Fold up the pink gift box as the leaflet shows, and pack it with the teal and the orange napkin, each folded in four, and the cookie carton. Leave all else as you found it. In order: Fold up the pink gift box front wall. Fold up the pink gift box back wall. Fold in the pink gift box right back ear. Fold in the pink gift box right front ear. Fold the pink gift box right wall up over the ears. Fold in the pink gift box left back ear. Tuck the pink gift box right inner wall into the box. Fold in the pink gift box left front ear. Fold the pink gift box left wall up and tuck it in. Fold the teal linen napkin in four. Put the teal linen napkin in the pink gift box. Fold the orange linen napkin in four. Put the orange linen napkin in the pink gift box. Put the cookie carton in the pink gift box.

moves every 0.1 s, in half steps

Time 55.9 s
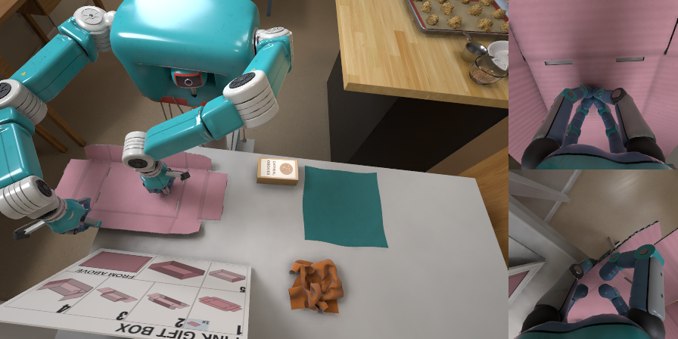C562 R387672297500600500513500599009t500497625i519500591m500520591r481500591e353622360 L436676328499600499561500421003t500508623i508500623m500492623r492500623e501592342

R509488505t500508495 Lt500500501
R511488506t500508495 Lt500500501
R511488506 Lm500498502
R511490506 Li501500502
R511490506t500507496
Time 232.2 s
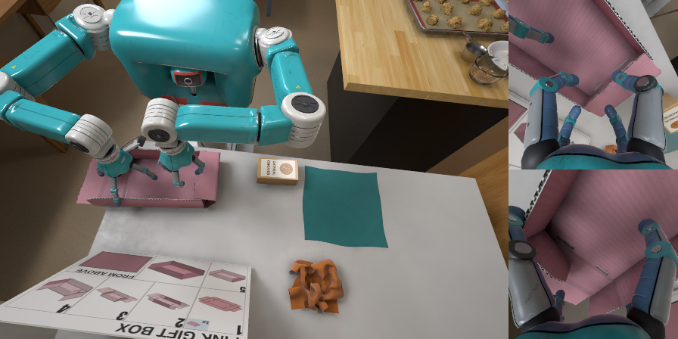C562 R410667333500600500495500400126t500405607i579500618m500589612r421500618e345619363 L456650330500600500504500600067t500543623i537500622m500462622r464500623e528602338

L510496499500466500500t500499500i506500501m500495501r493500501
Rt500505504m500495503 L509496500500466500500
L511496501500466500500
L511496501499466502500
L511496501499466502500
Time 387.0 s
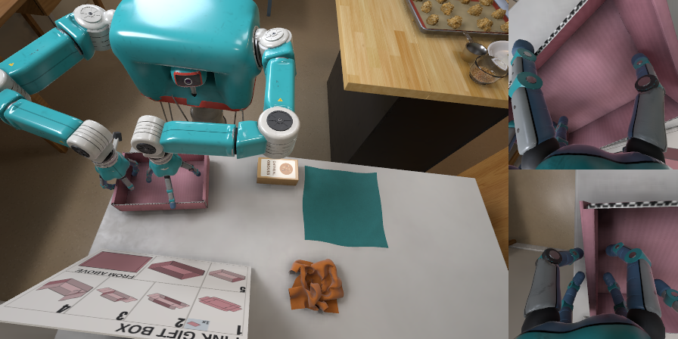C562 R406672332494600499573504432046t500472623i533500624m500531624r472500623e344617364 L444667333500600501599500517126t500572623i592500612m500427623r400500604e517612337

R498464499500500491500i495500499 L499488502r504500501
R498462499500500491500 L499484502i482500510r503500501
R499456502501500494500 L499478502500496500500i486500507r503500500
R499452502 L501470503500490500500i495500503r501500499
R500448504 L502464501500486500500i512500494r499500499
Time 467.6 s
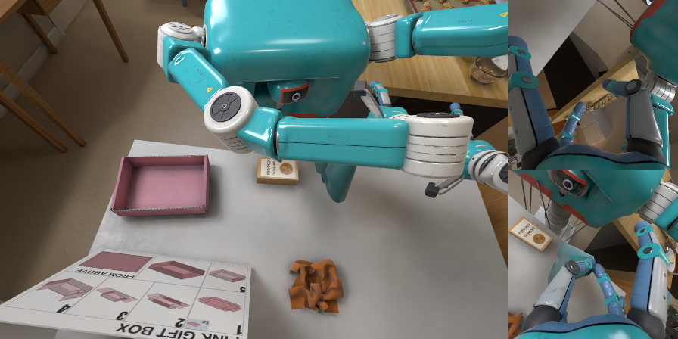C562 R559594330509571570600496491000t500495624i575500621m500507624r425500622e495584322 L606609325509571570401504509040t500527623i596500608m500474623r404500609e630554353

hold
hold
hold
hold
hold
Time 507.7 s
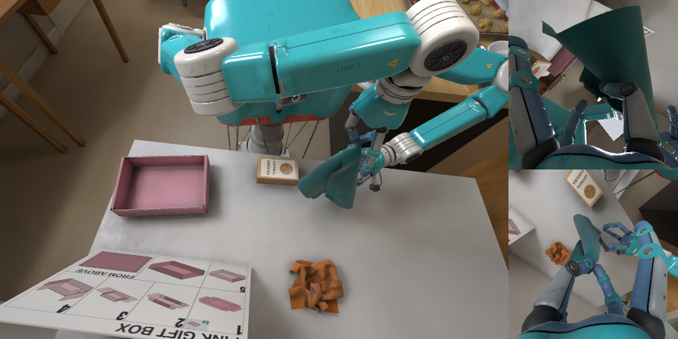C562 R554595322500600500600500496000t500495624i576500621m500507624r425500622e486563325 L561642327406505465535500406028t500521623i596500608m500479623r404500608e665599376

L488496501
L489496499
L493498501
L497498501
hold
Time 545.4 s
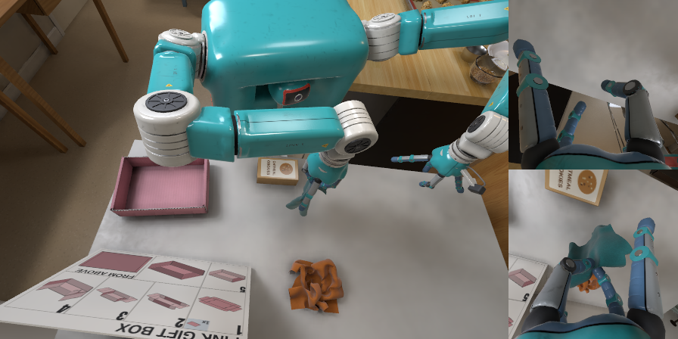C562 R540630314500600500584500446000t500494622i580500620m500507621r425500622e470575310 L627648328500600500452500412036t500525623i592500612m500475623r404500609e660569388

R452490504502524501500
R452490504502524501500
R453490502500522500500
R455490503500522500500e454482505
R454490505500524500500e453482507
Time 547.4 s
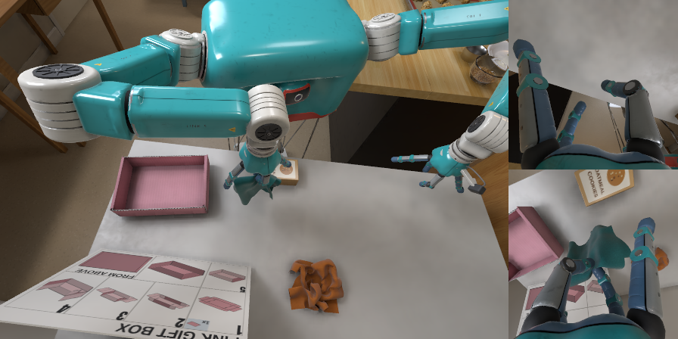C562 R505625316500600500538500408000t500494622i581500620m500507621r425500622e434568315 L627648328500600500452500412036t500525623i592500612m500475623r404500609e660569388

hold
hold
hold
hold
hold
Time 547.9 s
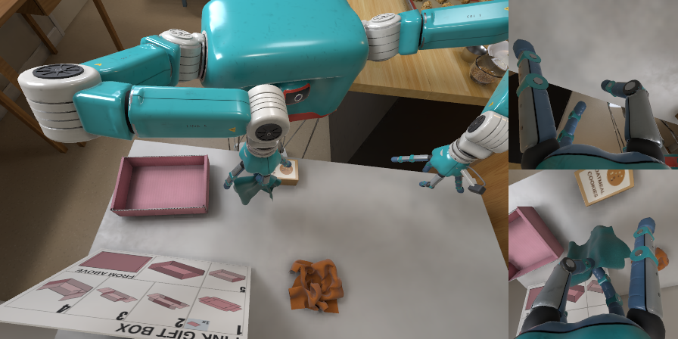C562 R505625316500600500538500408000t500494622i581500620m500507621r425500622e434568315 L627648328500600500452500412036t500525623i592500612m500475623r404500609e660569388

hold
hold
hold
hold
hold
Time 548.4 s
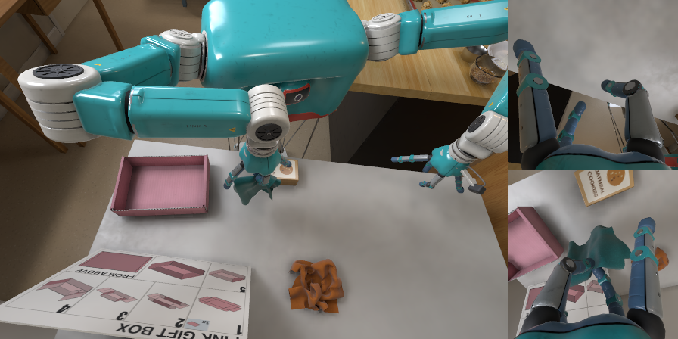C562 R505625316500600500538500408000t500494622i581500620m500507621r425500622e434568315 L627648328500600500452500412036t500525623i592500612m500475623r404500609e660569388

hold
R481494510503506499500
R465492518506510501500
R457492520506512501500
R459492521506514501500
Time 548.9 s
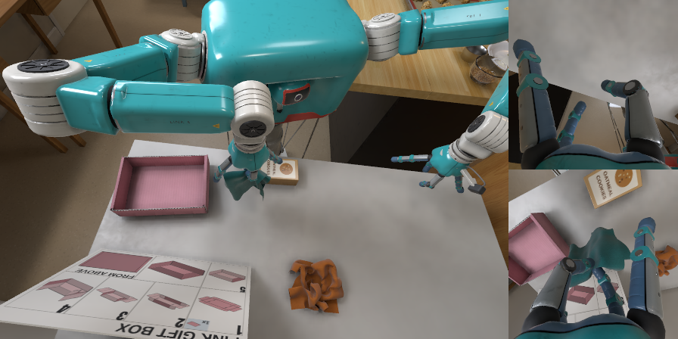C562 R498625319500600504531504405000t500494622i581500620m500507621r425500622e428568317 L627648328500600500452500412036t500525623i592500612m500475623r404500609e660569388

R459492521508514502500
R458492523508512502500
R458492523506512501500
R459492521505512503500
R459492521507512504500e463494528
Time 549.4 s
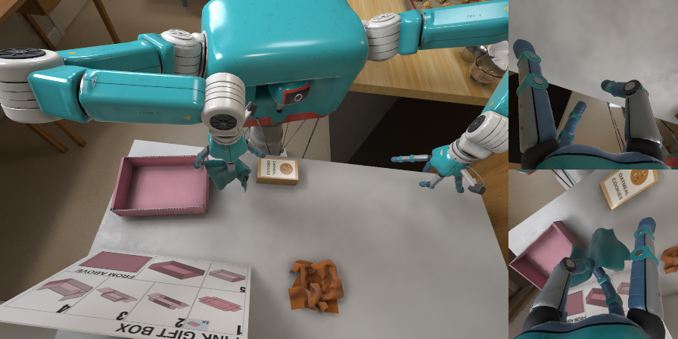C562 R488623324499600509521509403000t500494622i581500620m500507621r425500622e417568323 L627648328500600500452500412036t500525623i592500612m500475623r404500609e660569388

R459492521508512502500
R459492521506514501500
R457492520506514501500
R458494518506512501500
R458494518508512502500
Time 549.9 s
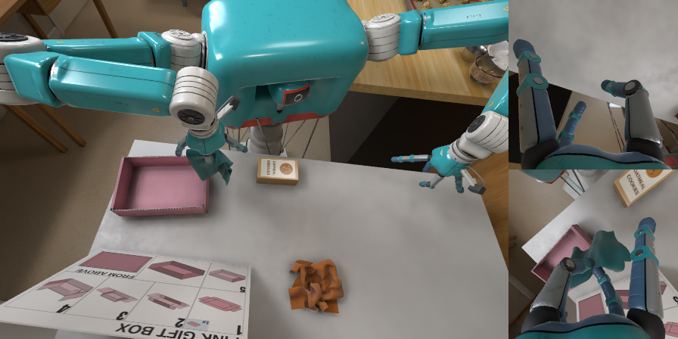C562 R476622330499599516508516402000t500494622i581500620m500507621r425500622e407568332 L627648328500600500452500412036t500525623i592500612m500475623r404500609e660569388

R459494517508508502500
R461496513508502502500
R460498510508500502500
R459498510509500500500
R459498510507500499500
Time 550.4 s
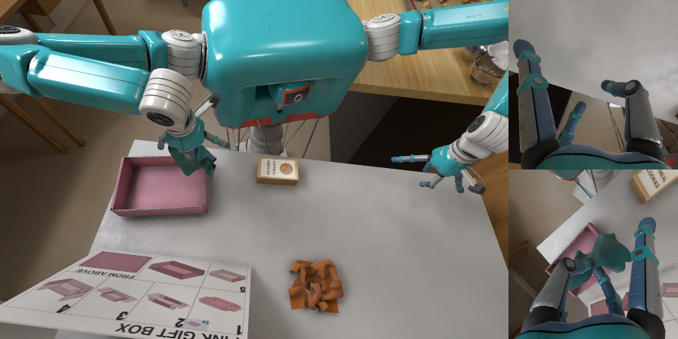C562 R465622333499597524505524403000t500494622i581500620m500507621r425500622e398571340 L627648328500600500452500412036t500525623i592500612m500475623r404500609e660569388

R459498510506500501500
R460496510508500502500
R460496510509500500500
R459498510507500499500
R459498510506500501500
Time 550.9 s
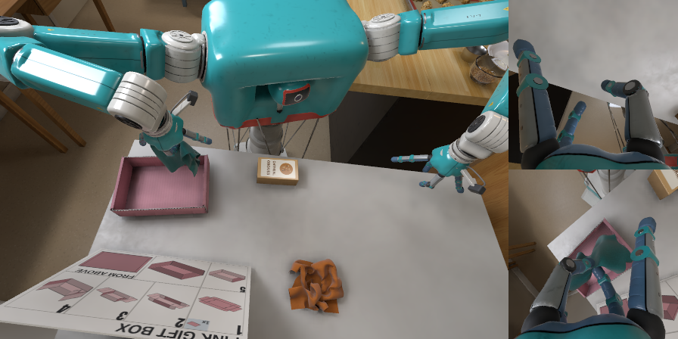C562 R454623336499595531505531405000t500493622i581500620m500507621r425500622e391573350 L627648328500600500452500412036t500525623i592500612m500475623r404500609e660569388

R460498510508500502500
R460498510508500502500
R461500509509500500500
R464502508509500500500
R469504506
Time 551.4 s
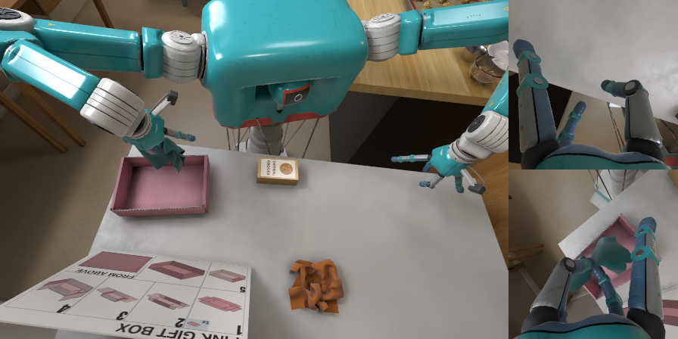C562 R444623338498593538505538408000t500493622i581500620m500506621r425500622e387575358 L627648328500600500452500412036t500525623i592500612m500475623r404500609e660569388

R473506504502500501500
R478508502502500501500
R479510500502500501500
R479510500502500501500
R478512502504500500500
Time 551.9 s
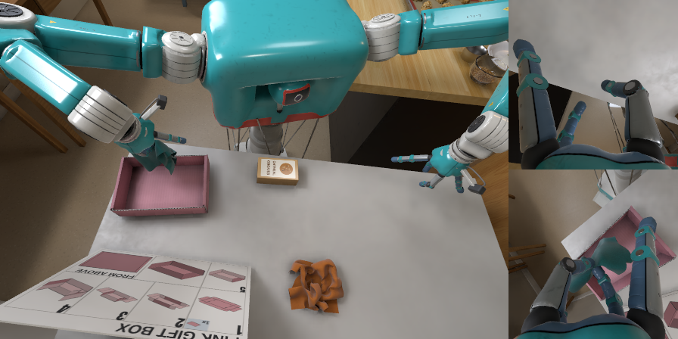C562 R438627338498592540505540408000t500493622i581500620m500506621r425500622e385577363 L627648328500600500452500412036t500525623i592500612m500475623r404500609e660569388

R481512501
R481510501
R481510501502500501500
R481510501
R488504501
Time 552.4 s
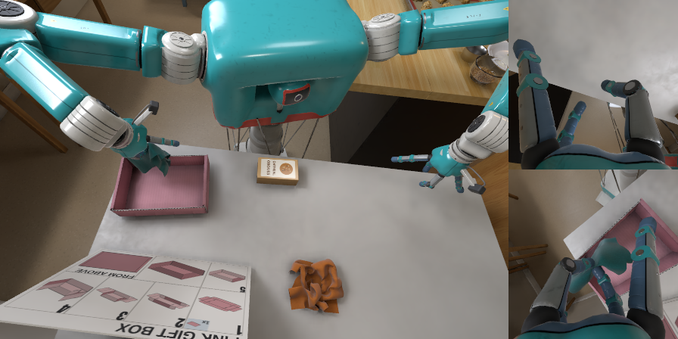C562 R433630338498591542505542409000t500493622i582500620m500506621r425500622e384577366 L627648328500600500452500412036t500525623i592500612m500475623r404500609e660569388

hold
hold
hold
R499498502
hold
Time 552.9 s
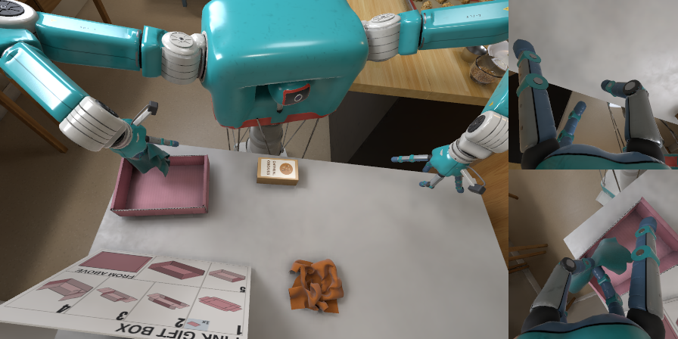C562 R433630338498591542505542409000t500493622i582500620m500506621r425500622e384577367 L627648328500600500452500412036t500525623i592500612m500475623r404500609e660569388

hold
hold
hold
hold
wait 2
R502506501503500499500
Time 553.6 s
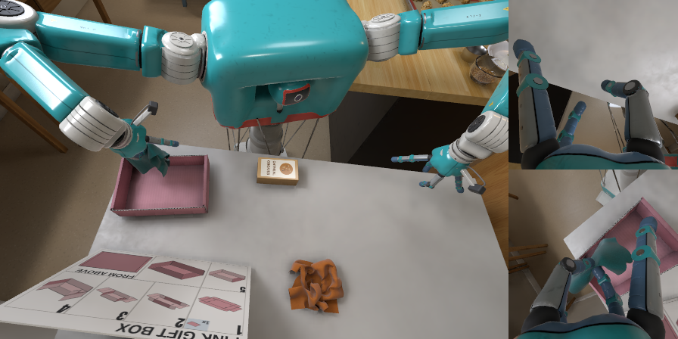C562 R433630338498591542505542409000t500493622i582500619m500506621r425500622e383577367 L627648328500600500452500412036t500525623i592500612m500475623r404500609e660569388

R504518502
R504522502
R502520501
R500520500
R500520500
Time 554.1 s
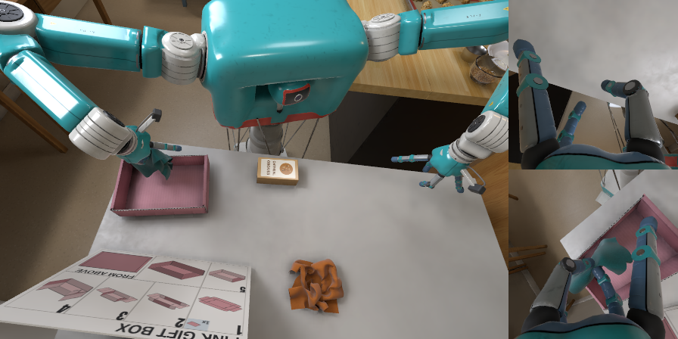C562 R434636338498590543505543410000t500493622i582500619m500506621r425500622e384578365 L627648328500600500452500412036t500525623i592500612m500475623r404500609e660569388

R500518500
R500518500497500501500
R500516500
R499516497496500500500
R500516496496500500500
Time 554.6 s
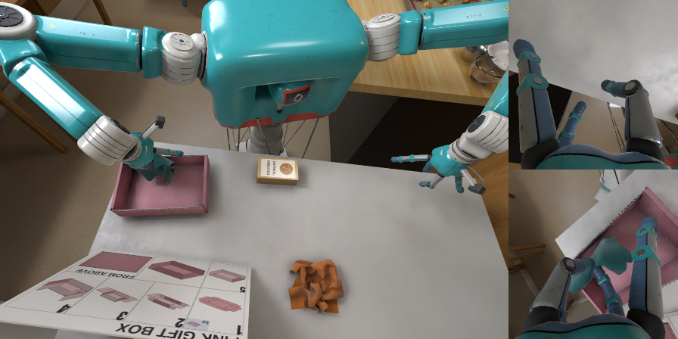C562 R434641338498591542505542409000t500493622i582500619m500506621r425500622e384578364 L627648328500600500452500412036t500525623i592500612m500475623r404500609e660569388

R500514496494500499500
R500514496494500499500
R498512495494500499500
R500512491493500501500
R500512491491500500500
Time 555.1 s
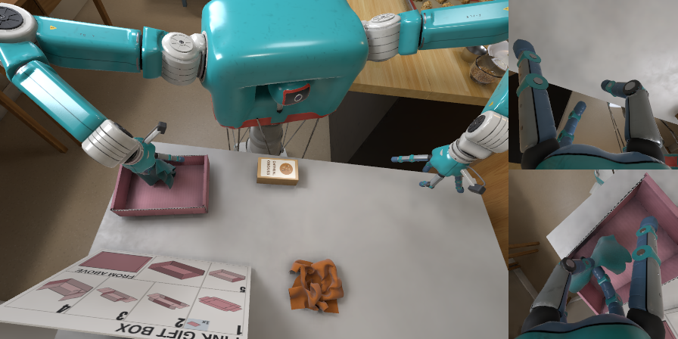C562 R434647336498593536505536407000t500493622i583500619m500506621r425500622e384579364 L627648328500600500452500412036t500525623i592500612m500475623r404500609e660569388

R501512489491500500500
R501512489491500500500
R500512487491500500500
R500512487491500500500
R500512487491500500500
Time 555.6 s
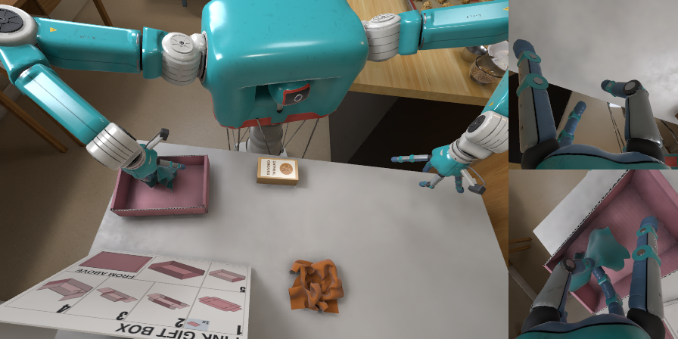C562 R434651332498596528505529404000t500493622i583500619m500506621r425500622e384579363 L627648328500600500452500412036t500525623i592500612m500475623r404500609e660569388

R500512487491500500500
R500514487489500499500
R500514487489500499500
R499514488489500499500
R501514489489500499500
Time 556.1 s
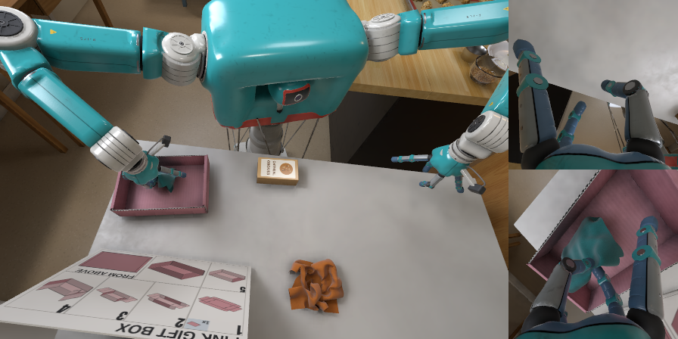C562 R434656328499598520506520402000t500493622i583500619m500506621r425500622e384580362 L627648328500600500452500412036t500525623i592500612m500475623r404500609e660569388

R501514489489500499500
R501514489488500501500
R501514489488500501500
R501514489489500499500
R499516490489500499500
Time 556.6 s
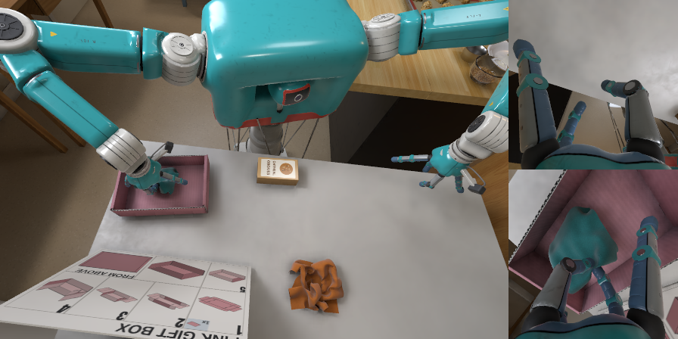C562 R435660324500600510506510401000t500493622i583500619m500506621r425500622e384580362 L627648328500600500452500412036t500525623i592500612m500475623r404500609e660569388

R500514491491500500500
R500506496494500499500
hold
hold
hold
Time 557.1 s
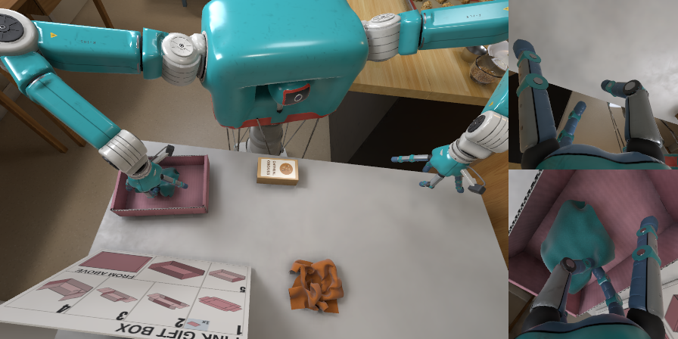C562 R435663323500600505506505400000t500493622i583500619m500507621r425500622e384581362 L627648328500600500452500412036t500525623i592500612m500475623r404500609e660569388

R500498496497500501500
R499500488495500502500
R500500487496500500500
R499500488496500500500
R501500489496500500500
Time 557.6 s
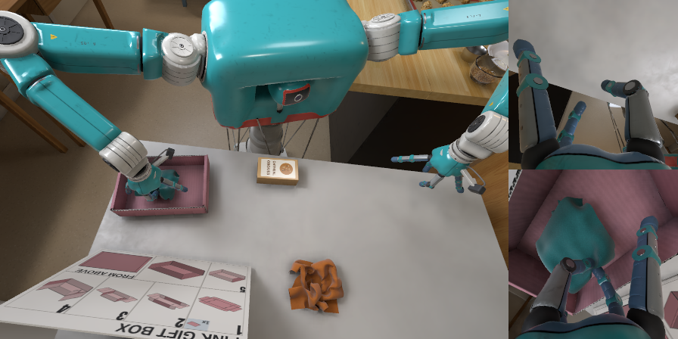C562 R435663320500600502506502400000t500493622i583500619m500507621r425500622e384581361 L627648328500600500452500412036t500525623i592500612m500475623r404500609e660569388

R500502491496500500500
R499504493
R500504496
R502506496
R501508498
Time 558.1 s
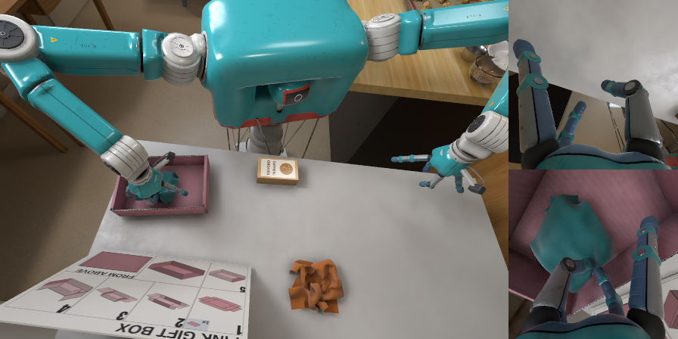C562 R435665318500600500506500400000t500493622i583500619m500507621r425500622e384582359 L627648328500600500452500412036t500525623i592500612m500475623r404500609e660569388

R498508499
R498508499
hold
hold
hold
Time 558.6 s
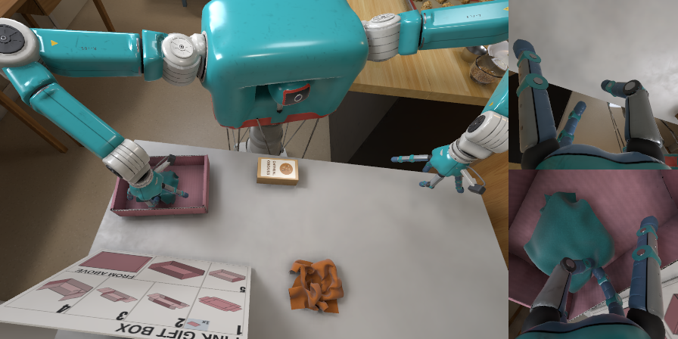C562 R435668318500600500506500400000t500493622i583500619m500507621r425500622e384583358 L627648328500600500452500412036t500525623i592500612m500475623r404500609e660569388

R500482504
R500468504
R500462504503500499500
R499460506
R499460506503500499500
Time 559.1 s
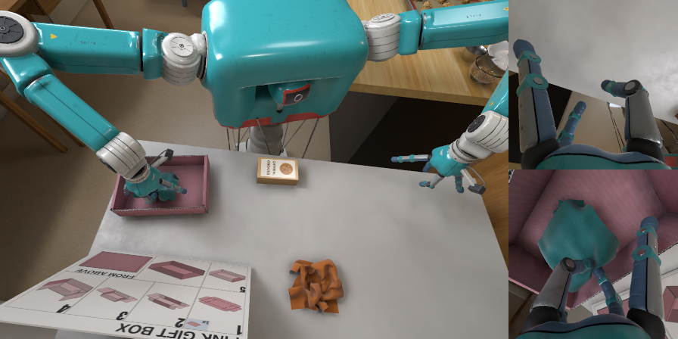C562 R435661319500600501506501400000t500493622i583500619m500507621r425500622e384581361 L627648328500600500452500412036t500525623i592500612m500475623r404500609e660569388

R500460509504500500500
R500458509504500500500
R501456512506500501500
R499456515509500500500
R499456515509500500500
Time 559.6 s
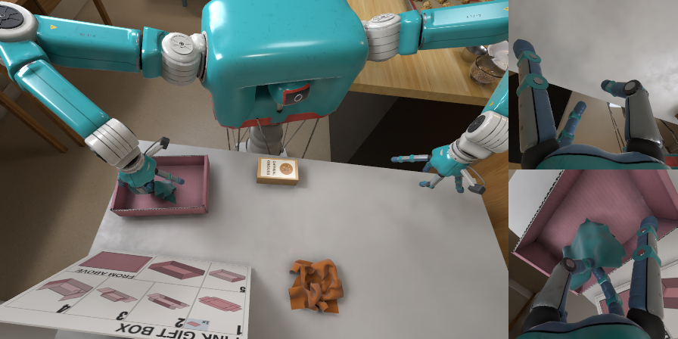C562 R435650322500600507506507400000t500493622i583500619m500507621r425500622e383579365 L627648328500600500452500412036t500525623i592500612m500475623r404500609e660569388

R499456518511500501500
R499454522513500500500
R498456524515500501500
R498456524515500501500
R498458524515500501500
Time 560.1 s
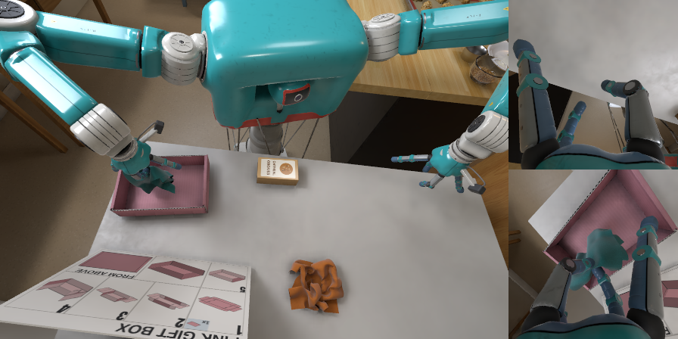C562 R434639327499598518506518402000t500493622i583500619m500506621r425500622e383577367 L627648328500600500452500412036t500525623i592500612m500475623r404500609e660569388

R499460527518500501500
R498464529518500501500
R497466530518500501500
R497468530518500501500
R499472531518500501500
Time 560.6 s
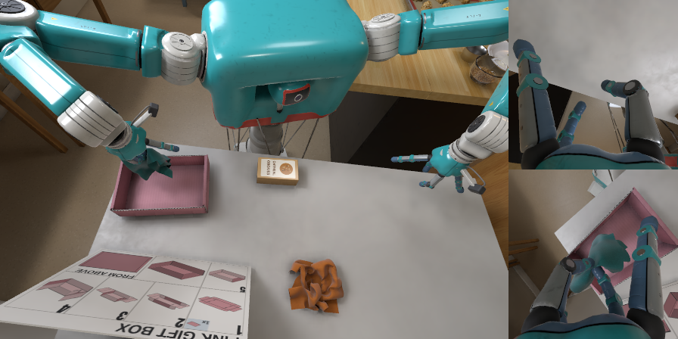C562 R434630335498594534506534406000t500493622i583500619m500506621r425500622e383577368 L627648328500600500452500412036t500525623i592500612m500475623r404500609e660569388

R499478531520500501500
R498480533519500503500
R496484532517500502500
R498488533516500500500
R498492533516500500500
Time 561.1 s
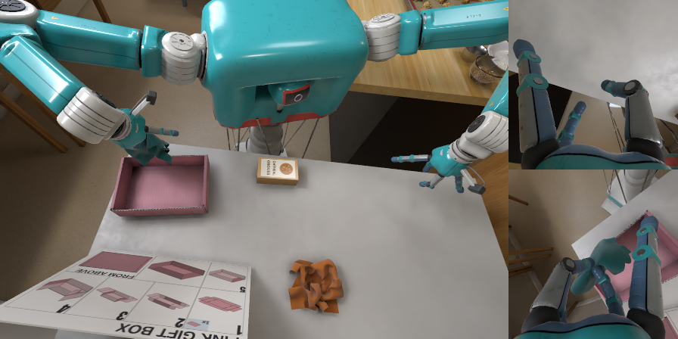C562 R433626343497588547505547412000t500493622i583500619m500506621r425500622e383577368 L627648328500600500452500412036t500525623i592500612m500475623r404500609e660569388

R498496533515500501500
R497500530515500501500
R498502529513500500500
R498506529513500500500
R498508529511500501500
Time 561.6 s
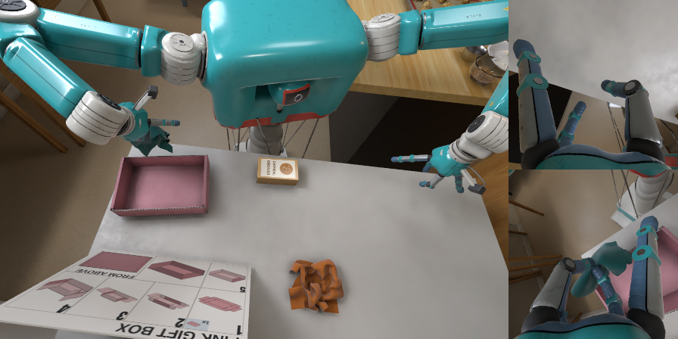C562 R433626352497580560505560420000t500493622i583500619m500506621r425500622e383577370 L627648328500600500452500412036t500525623i592500612m500475623r404500609e660569388

R498512524509500500500e495508504
R499514522509500500500
R498516517506500501500
R500520513504500500500
R500522509503500499500
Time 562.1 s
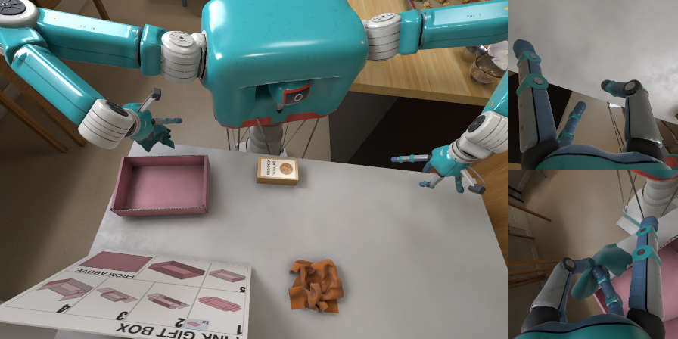C562 R433631358496576565505565425000t500493622i583500619m500506621r425500622e382578371 L627648328500600500452500412036t500525623i592500612m500475623r404500609e660569388

R499522506
R499522502
R500522500
R500522496497500501500
R500520491495500502500
